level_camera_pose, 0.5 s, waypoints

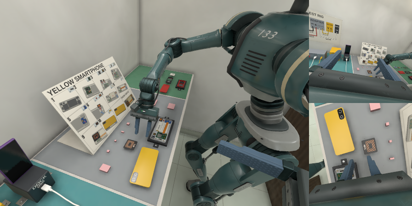R -27 490 466, -10 94 -34, -96 0 28, 39. L 82 177 89, -84 7 54, 54 -5 84, 110. Base. Camera 546, 3 58 82, 100 -6 0
R493623367490594466404500528039 L521544272416507554554495584110 B500500500

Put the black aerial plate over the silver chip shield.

R481624359490593465404500528059
